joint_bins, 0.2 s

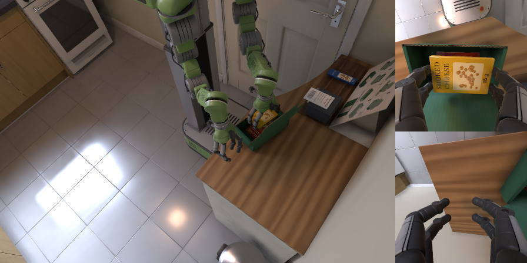R joints 28 -19 50 101 55 -142 -61, 440 -391 933, 33 -17 -93, 7 98 -16, 42, tips 18 -29 146, 18 29 147, -18 29 147, -18 -29 147. L joints -44 12 50 51 118 148 59, 441 -145 899, 2 1 -100, 25 97 1, 110, tips 18 64 147, 18 -62 147, -18 -63 147, -18 63 147. Torso joints 690. Base. Camera 773 -762 1962, -42 31 -85, 75 64 -14

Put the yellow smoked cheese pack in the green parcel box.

127 127 129 129 128 127 129 84 128 128 128 128 128 128 128 128 128 128 128 128 127 131 126 126 129 128 130 193 128 128 128 128 128 128 128 128 128 128 128 128 128 128 128 128
